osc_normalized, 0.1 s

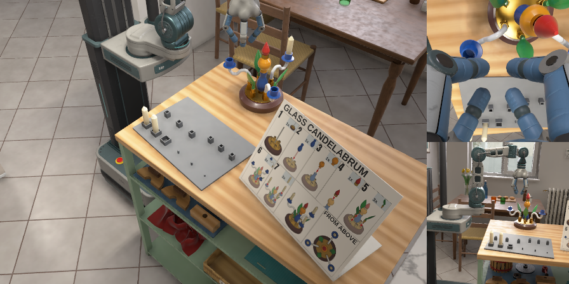R 511 83 270, 1 0 -100, 62 -78 0, 34, tips 0 -27 157, 27 0 157, 0 26 157, -27 0 158. Base. Camera 1267 -898 1042, -47 51 -72, 74 67 0

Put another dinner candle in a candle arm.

[-0.043, -0.136, -0.036, 0.000, 0.001, -0.006, 0.58, 0.000, 0.000, 0.000, 0.000, 0.000, 0.000, 0.000, 0.000, 0.000, 0.000, 0.000, 0.000, 0.000, 0.000, 0.000]
